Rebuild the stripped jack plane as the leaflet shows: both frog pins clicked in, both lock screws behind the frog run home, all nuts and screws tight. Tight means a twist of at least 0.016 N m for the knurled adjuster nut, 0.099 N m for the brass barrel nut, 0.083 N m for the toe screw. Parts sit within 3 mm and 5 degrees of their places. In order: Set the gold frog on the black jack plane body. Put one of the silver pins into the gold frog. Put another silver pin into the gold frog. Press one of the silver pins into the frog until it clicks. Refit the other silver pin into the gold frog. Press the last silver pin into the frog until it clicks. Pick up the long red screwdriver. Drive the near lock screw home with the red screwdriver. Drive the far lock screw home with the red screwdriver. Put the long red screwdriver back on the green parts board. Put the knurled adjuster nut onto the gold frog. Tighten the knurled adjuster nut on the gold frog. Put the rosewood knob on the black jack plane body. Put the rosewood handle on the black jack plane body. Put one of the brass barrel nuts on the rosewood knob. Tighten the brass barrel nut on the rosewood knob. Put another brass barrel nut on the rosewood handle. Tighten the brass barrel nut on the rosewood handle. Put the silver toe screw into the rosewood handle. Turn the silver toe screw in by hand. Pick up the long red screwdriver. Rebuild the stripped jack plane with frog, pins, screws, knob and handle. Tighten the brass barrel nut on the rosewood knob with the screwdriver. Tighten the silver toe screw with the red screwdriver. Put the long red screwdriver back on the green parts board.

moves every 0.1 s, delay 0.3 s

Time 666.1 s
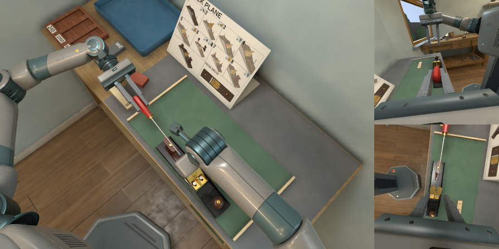C567 R507701303492599514577497564048e563645229 L462706355561529427423500436024e344694368

R553508435494500497500e512522435 L512463500514506512500
R553508436494500497500e508522435 L512464499516506513500
R553508436494500497500 L513464497517506514500
R550508438495500497500 L515464494519506514500
R545507442495500497500 L516465490520506515500
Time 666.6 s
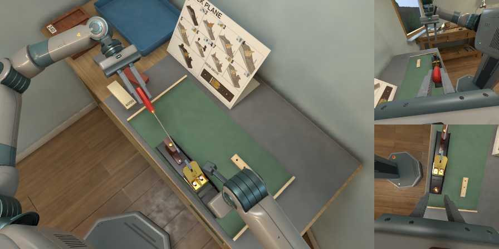C567 R529705277496600508576498564048e571653201 L467693356551547428419498441024e354682370

R537505453496500497500 L517467486521505515500
R527504466496500498500 L517469483522504515500
R517502479 L516471480523504515500
L514474478523504514500
L513478475523504513500e541449473
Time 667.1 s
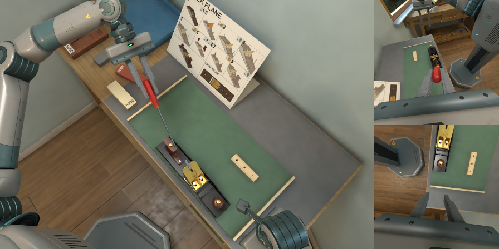C567 R548708254499600502576499565048e572663175 L473679352533574441415496448024e373660369

L512482474523503512500e536453471
L511487472522502511500
L510492472521502509500
L510497472520502508500
L509500472518502507500
